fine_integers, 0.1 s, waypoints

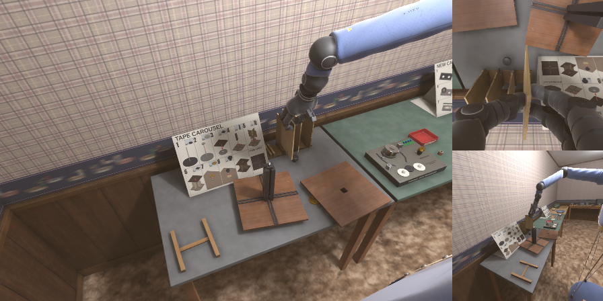R 842 6 340, 37 6 -93, -11 99 2, 0, tips 0 -12 175, 15 10 178, -15 10 177. Base. Camera 30 354 1017, 73 -6 -68, -16 -98 -8
84181,599,34037,-1510,27507,592,0,0,-1171,17549,1517,1013,17751,-1517,1038,17737,0,0,0

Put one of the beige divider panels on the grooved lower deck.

80706,1310,34970,-2306,27456,436,40,0,1525,16048,1517,-1205,16638,-1517,-1028,16680,4,-55,-9
